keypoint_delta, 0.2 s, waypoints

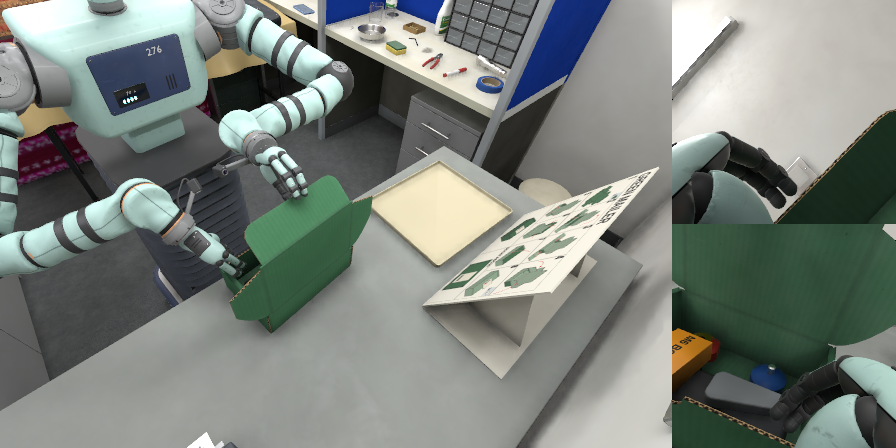R -189 593 414, 36 88 31, 65 0 -76, 32, tips 13 17 104, 18 61 105, 3 62 105. L -57 408 415, 53 51 -67, -31 86 40, 32, tips 13 -17 104, 17 -62 105, 4 -62 105. Base. Camera 1484, 2 75 66, 100 -3 0

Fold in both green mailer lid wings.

R498473493498500504504500498t500500500i500500500m500500500 L499482520490514510496510501t500500500i500499500m500500500
